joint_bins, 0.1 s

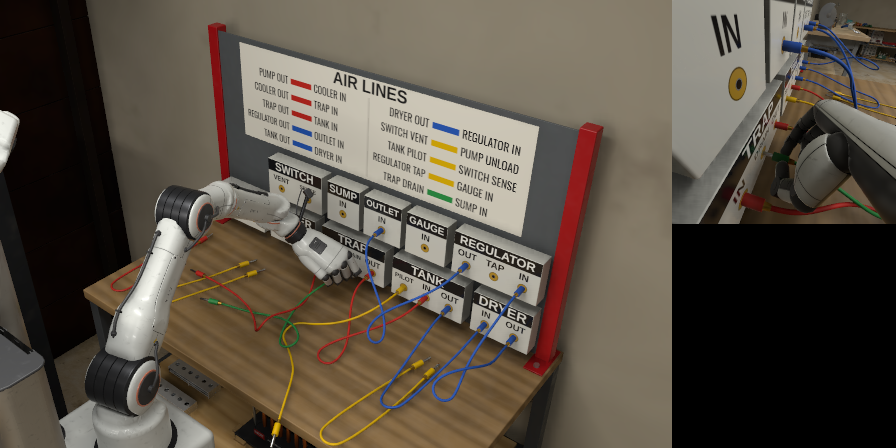R joints -15 41 83 -73 66 131, 801 21 57, 49 -2 -87, -4 -100 0, 2, tips 24 47 155, 26 77 157, 9 64 89, -14 61 79, -31 59 72. Torso joints 439. Base. Camera -509 -989 1251, 66 53 -53, 62 -78 0

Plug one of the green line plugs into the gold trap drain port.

128 129 127 128 128 127 1 128 130 127 128 126 127 128 128 128 128 128 128 128 128 128 128 128 128 128
